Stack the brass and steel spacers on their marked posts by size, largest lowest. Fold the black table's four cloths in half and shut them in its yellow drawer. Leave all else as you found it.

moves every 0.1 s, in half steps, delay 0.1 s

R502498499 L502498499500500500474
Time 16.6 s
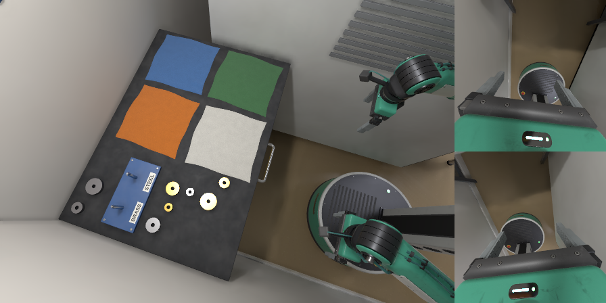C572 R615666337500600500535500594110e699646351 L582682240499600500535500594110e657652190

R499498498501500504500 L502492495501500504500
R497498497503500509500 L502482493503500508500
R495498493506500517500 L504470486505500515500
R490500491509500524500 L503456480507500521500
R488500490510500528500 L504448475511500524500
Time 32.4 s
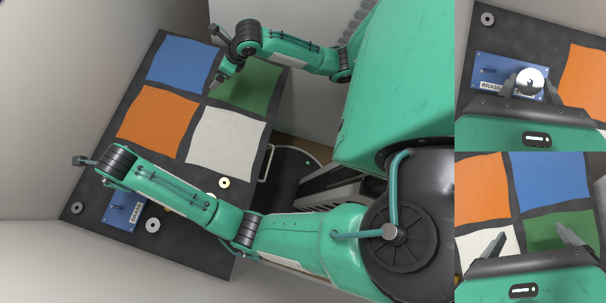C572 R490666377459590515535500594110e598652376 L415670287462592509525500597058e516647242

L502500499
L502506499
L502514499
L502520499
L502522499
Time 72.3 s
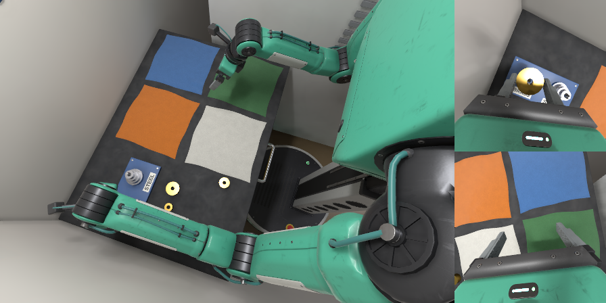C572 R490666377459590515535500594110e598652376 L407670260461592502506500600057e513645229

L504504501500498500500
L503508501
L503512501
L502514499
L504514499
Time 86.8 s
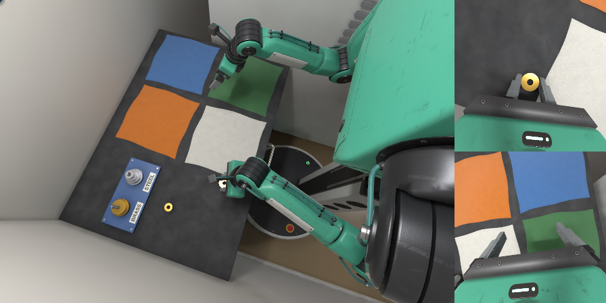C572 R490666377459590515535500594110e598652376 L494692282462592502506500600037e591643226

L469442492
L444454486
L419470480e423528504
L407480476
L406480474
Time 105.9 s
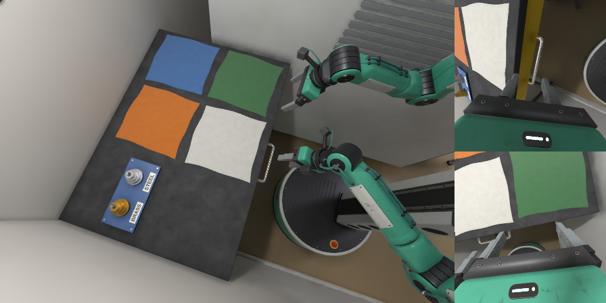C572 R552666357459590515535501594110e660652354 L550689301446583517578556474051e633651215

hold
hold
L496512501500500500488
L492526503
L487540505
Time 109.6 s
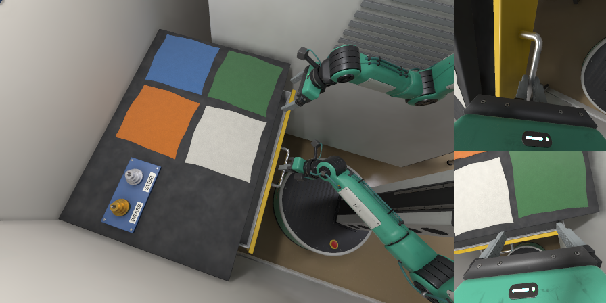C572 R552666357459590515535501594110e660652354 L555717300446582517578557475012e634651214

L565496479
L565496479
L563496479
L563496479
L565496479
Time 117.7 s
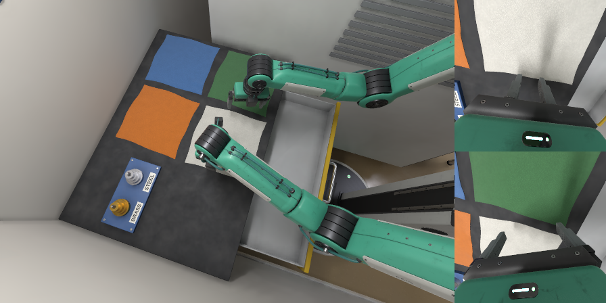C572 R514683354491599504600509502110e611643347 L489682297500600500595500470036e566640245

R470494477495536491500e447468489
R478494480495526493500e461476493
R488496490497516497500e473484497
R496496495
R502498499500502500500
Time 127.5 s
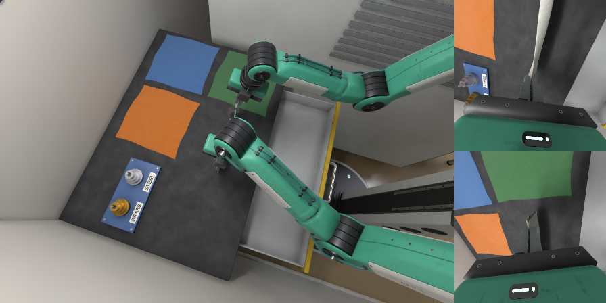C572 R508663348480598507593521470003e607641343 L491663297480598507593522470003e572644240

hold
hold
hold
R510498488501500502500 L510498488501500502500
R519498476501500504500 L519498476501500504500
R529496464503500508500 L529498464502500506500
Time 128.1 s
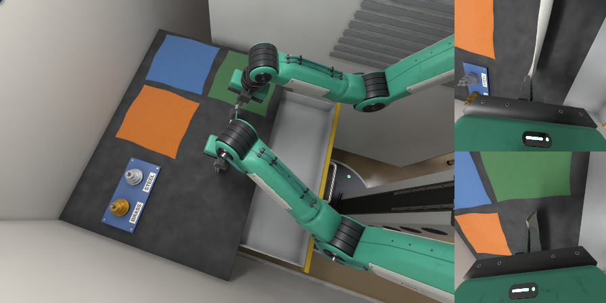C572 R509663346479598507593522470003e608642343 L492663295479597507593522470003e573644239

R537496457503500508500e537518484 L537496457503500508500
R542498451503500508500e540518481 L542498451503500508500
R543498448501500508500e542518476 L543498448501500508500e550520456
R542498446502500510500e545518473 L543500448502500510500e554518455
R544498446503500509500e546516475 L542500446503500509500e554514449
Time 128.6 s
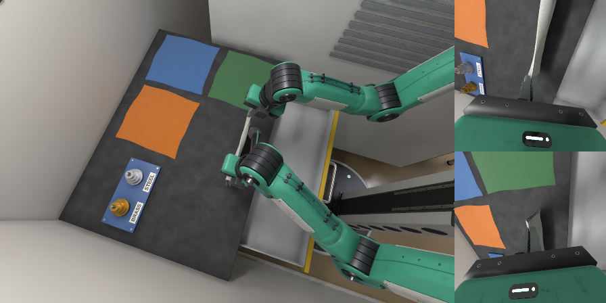C572 R519662334471595509591530470003e619647337 L503662282471595509591530470003e584650228

R544498446503500509500e546512475 L544498446503500508500e553510447
R544498446503500508500e545512477 L544498446503500508500e555508446
R544498446503500508500 L545498448503500509500e559506447
R543500448503500509500 L543500448502500510500
R540506451502500510500 L540506451502500510500
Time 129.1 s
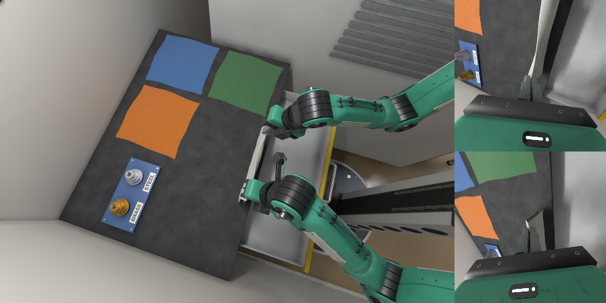C572 R531662319464592512588538471003e632650330 L514662268463592512588539471003e600653213

R536516457501500508500 L534516458503500508500
R531528468 L529528468
R523540477 L521540475
R513554484e525502506 L513554484e536494483
R509564490e521502510 L510562492e533496490
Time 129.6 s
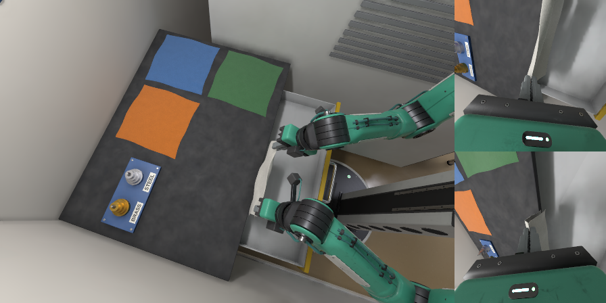C572 R538670309460591513586542472003e644652326 L521670258460591513586542472003e614651200

R507568495499500498500e517502506 L509566495499500498500e525496493
R509568495e515502505 L509568495
R512566493499500498500 L512566493499500498500
R521564492497500497500 L521564492499500496500
R532558488496500495500 L532558488498500494500
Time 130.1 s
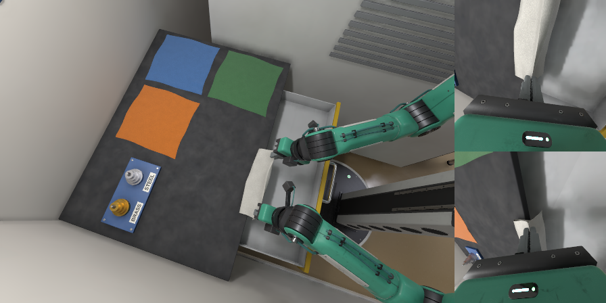C572 R540689307461591513587541472003e649653327 L524689256462591513587540471003e621650198

R541554485497500492500 L543554484498500494500
R548550485497500492500e528500501 L547550483497500492500
R551548483497500492500e529500502 L551548482497500491500
R551548483497500491500 L551548483497500491500
R551548482496500489500 L551548483497500491500
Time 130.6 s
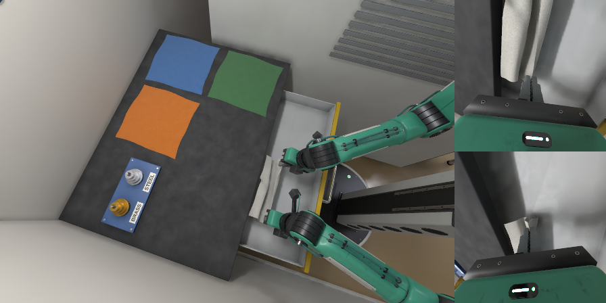C572 R552704303468594511589534470003e657653327 L535704251469594511590533471003e629648194

R551548482497498491500 L553548481497500491500e530492495
R551548482497498491500 L551544482497500491500
R548542485497500491500 L548540485497500491500
R542536487497502492500 L542536487497500492500
R530526489498500494500e511498502 L533528490498500494500
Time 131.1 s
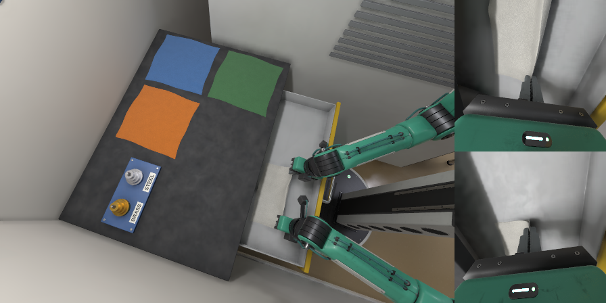C572 R565717298477597508592524470003e664652325 L548716247477597508592524470003e637646192

R523518492499500496500 L521518492499500496500
R512508498 L512508498
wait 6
L501498502
hold
hold
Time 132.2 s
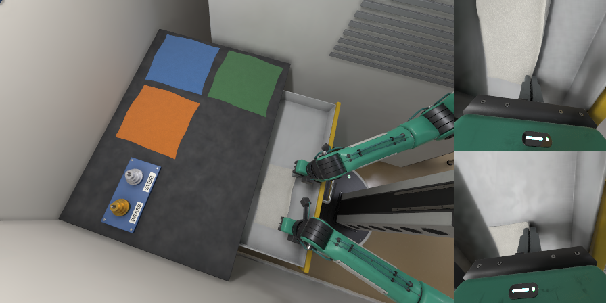C572 R569720297479598507593522469003e666652325 L552720245479598507593522469003e639645191

hold
R501500502500500500523 L502500499500500500523
hold
R503498501
L503498501
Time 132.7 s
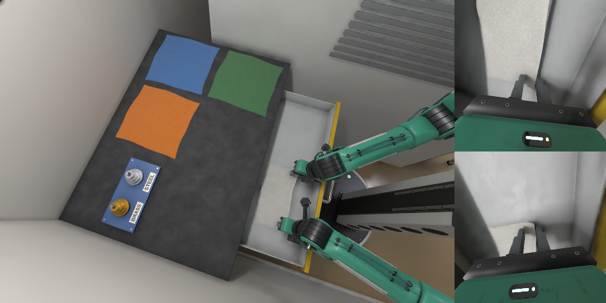C572 R568720297479598507593522469026e666652325 L552720245479598507593522470026e639645191

hold
hold
hold
R508482497 L508482497
R511464496 L511462496
R508444499501500504500 L508442497501500504500e520492491
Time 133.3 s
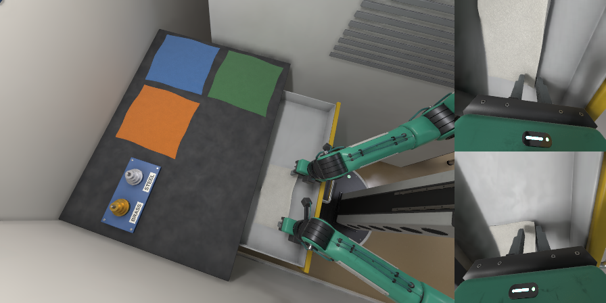C572 R569718296479598507593522469026e667652325 L553718245479598507593522469026e639644191

R501430502503500508500 L499428503503500508500
R490422508503500509500e506500504 L489422510502500510500
R476422517503500509500e493502509 L476424517502500510500
R462434531502500506500e476504509 L460434530502500506500
R450444539e458506509 L446444539
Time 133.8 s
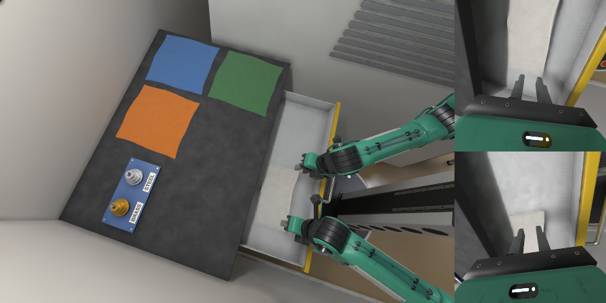C572 R566698299472596509591529470026e669652325 L549698247472596509591529470026e642643189

R442450546e447506511 L438452546
R439454550e441504513 L437454550
R439456550e437504514 L437456550
R439458548e435502515 L437458549
R437464549499500498500e431498516 L436464551500500500500
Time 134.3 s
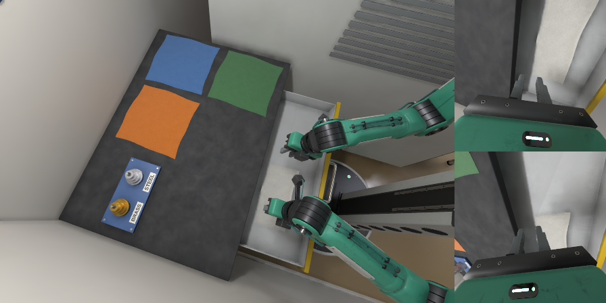C572 R550686311472596509591529470026e655653328 L532686260472596509591529470026e624650201

R435474549499500496500e426494518 L435472549499500496500
R433484550500502494500e421492518 L433482550497500492500
R431490551498502490500e417488517 L429488551497502491500
R429494549496500489500e413482519 L429494549497502491500
R429498549496500489500e414476521 L430496549497502491500
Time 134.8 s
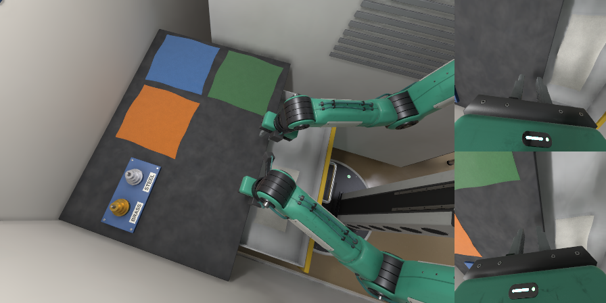C572 R531680325479597507592522469026e634651333 L513680274478597507592523469026e601653217

R430498549497502491500e415472523 L430496549496502489500
R430496549497502491500 L429496549496500489500
R430498549496502489500 L428498547497500491500
R429498549496502489500 L429498549497502491500
R429496549497500491500 L429496549496502489500
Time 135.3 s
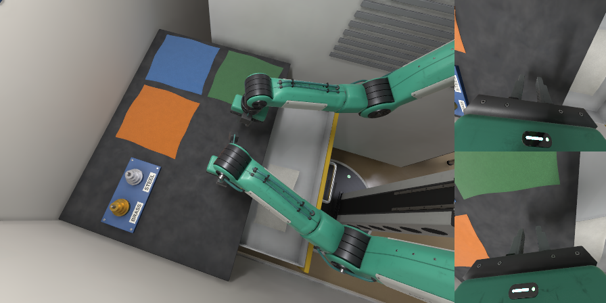C572 R511681338490599503594511467026e611643339 L493681287489599503594511467026e577647233

R430496549497500491500 L430496547497500491500
R437496544497502492500 L437496544497500492500
R448496538498502494500 L447496536497502492500
R462496529498500494500 L461494527500500494500
R473496520499500496500 L475496520501500496500
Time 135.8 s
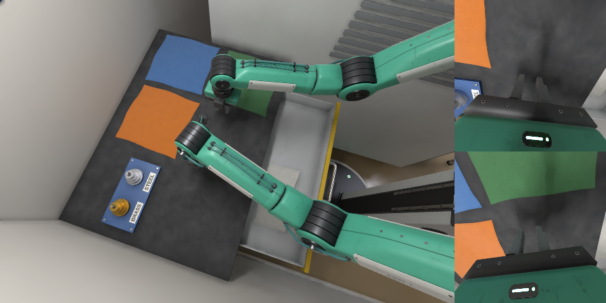C572 R493681350499600500594501466026e590628345 L475680299499600500594501466026e556633247

R489496510 L488496509
hold
hold
hold
L502500499
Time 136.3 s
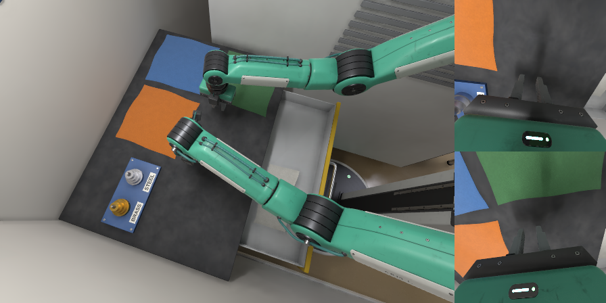C572 R491680352500600500594500466026e585624346 L473680301500600500594500466026e552628251

hold
B502500500
B509500500
B518500500
B527500500
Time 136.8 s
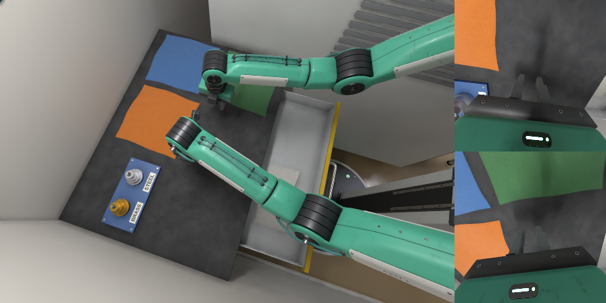C572 R489680353499600500594501466026e583624347 L471680302500600500594500466026e550628251

B535500500
B542501500
B547501500
B549500499
B549500499
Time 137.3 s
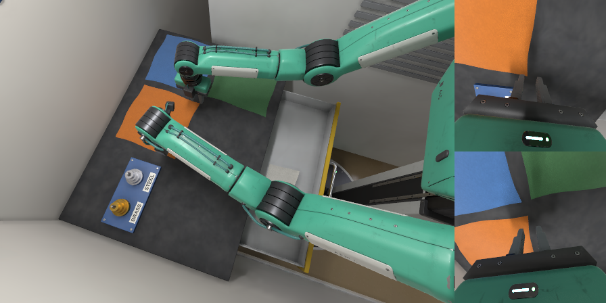C572 R468680360500600500594500466026e564623354 L450680310500600500594500466026e531628258

B547501500
B545501500
B539500500
B532500500
B524500500
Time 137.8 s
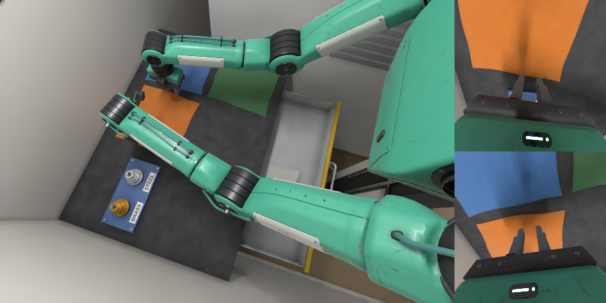C572 R445681369500600500594500466026e542624362 L427681318500600500594500466026e508628267

B514500500
hold
hold
hold
hold
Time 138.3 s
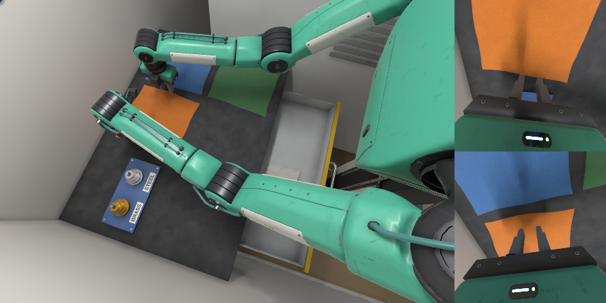C572 R442680371500600500594500466026e535624365 L423680320500600500594500466026e502629269

hold
R499512503500500500524 L498512501500500500525
R501524502 L499522503
R503530501500502500500 L497528503500502500500
R500532500 L495532504
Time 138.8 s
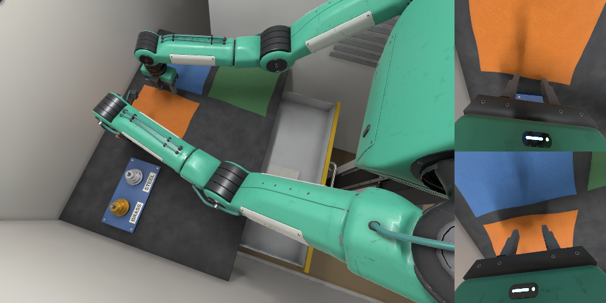C572 R441684371500600500594500466050e535623365 L422684320500600500594500466051e502628269

R498532501 L495532504
R499530503 L497530503
R501524502500502500500 L499524503501502502500
R503518501 L501518502
R503512501 L503512501
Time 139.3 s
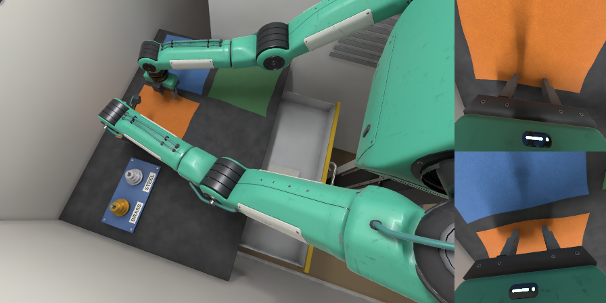C572 R440693371500600500593499464050e532621365 L421693321500600500593500464051e500626271

R502508499 L502508499500500500500
R502504499 L502504499
R502504499 L502504499
hold
hold
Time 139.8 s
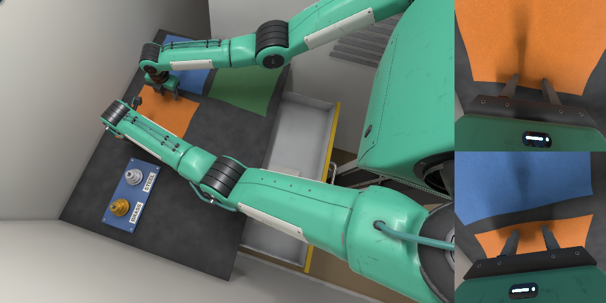C572 R440694371500600500593500464050e531619365 L421694321500600500593500464051e499625272

R502504499501500502497 L502504499500500500497
hold
R504504499500500500497
L504504499499500498497
R502504499500500500497
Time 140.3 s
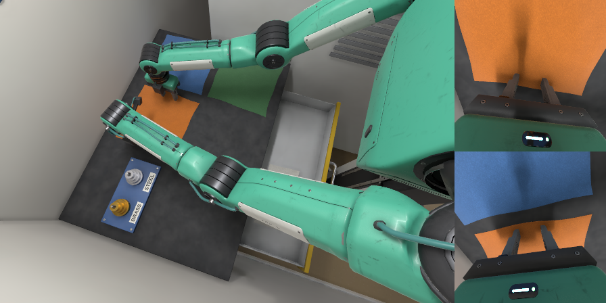C572 R440694371500600500593500464046e531619365 L420694321500600500593500464046e499625272

L504504499500500500497
R504504499499500503497
L506504498499500498497
R504504501500500500497
L504504499500500500497
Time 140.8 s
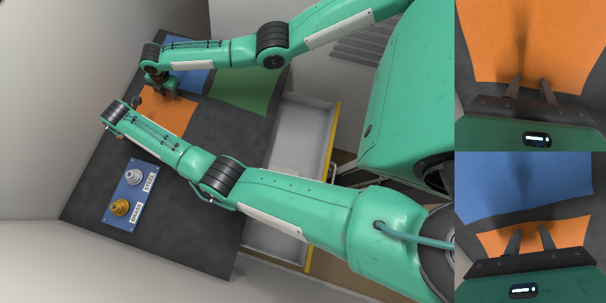C572 R440694371500600500593500464039e531620365 L420694321500600500593500464041e499625272

R502504499500500500497
L506504498499500498497
R504504501500500500497
L504504499500500500497
R504504501501500502497
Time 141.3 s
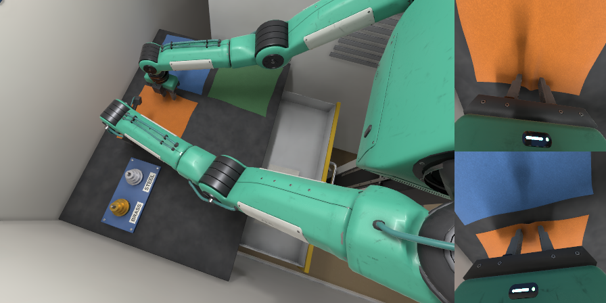C572 R440694371500600500593500464034e531619365 L420694322500600500593500464034e499624272

L506504498499500498497
R504504501500500500497
L504504499500500500497
R502504499500500500497
L506504498499500498497
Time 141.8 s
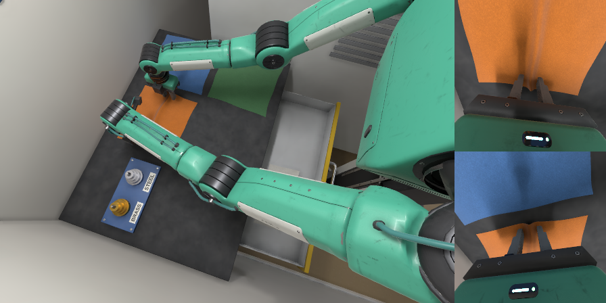C572 R440694371500600500593500464027e531619365 L420694321499600500593501464029e499625272

R504504501500500500497
L504504499500500500497
R504504501500500500497
L506504498500500500497
R504504501500500500497
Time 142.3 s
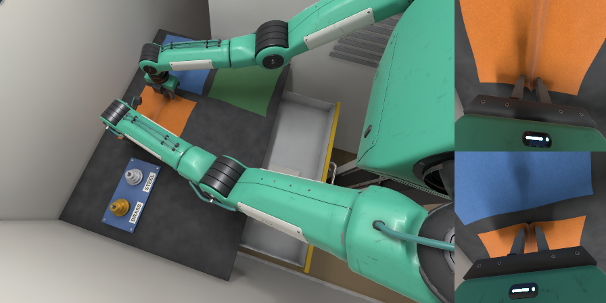C572 R440694371500600500593500464023e531619365 L420694322499600500593501464022e499625272

L504504499499500498497
R504504501500500500497
L504504499502500499497
R504504501500500500497
L505504496499500498497
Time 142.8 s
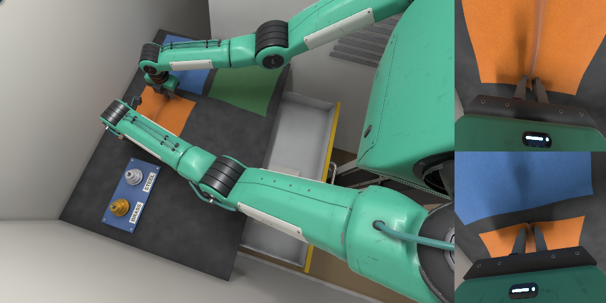C572 R440694371500600500593500464016e531619365 L420694322500600501593501464017e499625272

R504504501500500500497
L504504499500500500497
R504504501500500500497
L506504498500500500497
R504504501500500500497
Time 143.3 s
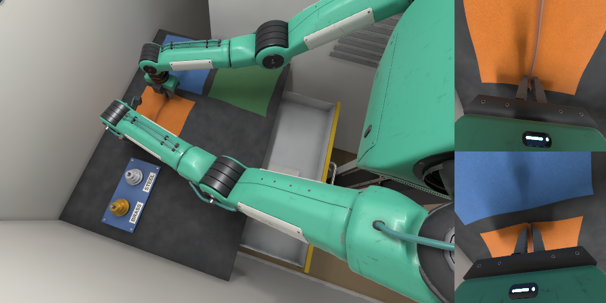C572 R440694371500600500593500464012e531619365 L420694321500600501593501464008e499625272

L504504499499500498497
R504504501500500500497
hold
hold
hold
R504492499501500502497 L504494499500500500497
